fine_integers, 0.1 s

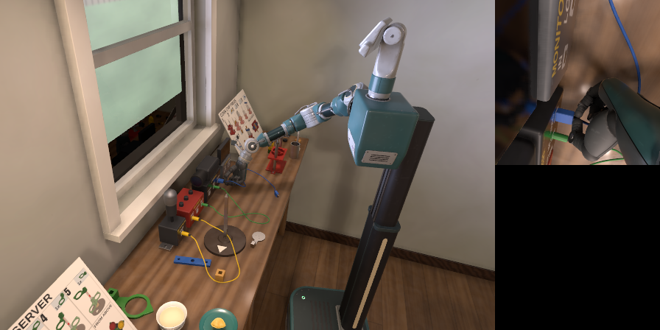R 582 -237 47, 61 72 -32, -16 -28 -95, 0, tips 17 37 106, 19 54 108, 7 45 66, -10 42 59, -22 41 53. Base. Camera 409 1136 1006, 4 -85 -52, -99 -8 6
58224,-23741,4665,-18291,6144,-5149,0,1688,3688,10569,1875,5371,10839,657,4459,6582,-981,4204,5852,-2182,4094,5308,0,0,0

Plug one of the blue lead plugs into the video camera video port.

59471,-24044,5260,-18241,6119,-5288,0,1796,3985,10445,1980,4966,10648,654,4474,6569,-982,4266,5764,-2155,4114,5276,4,0,0
